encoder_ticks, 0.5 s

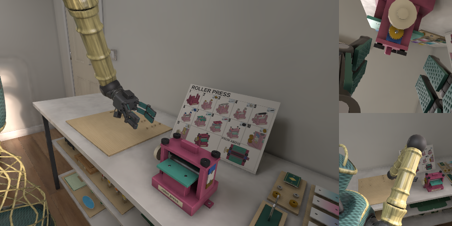R joints 129 8 27 117 -110 -89 -25, 742 -237 180, 51 -79 -34, 84 54 0, 72. Torso joints 617. Base. Camera 634 -856 442, 30 89 -35, 95 -29 7
3513,2144,2355,3374,794,1039,1763,72,617,0,0,2048

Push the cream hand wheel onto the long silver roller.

3521,2142,2357,3376,802,1038,1759,72,617,0,0,2048
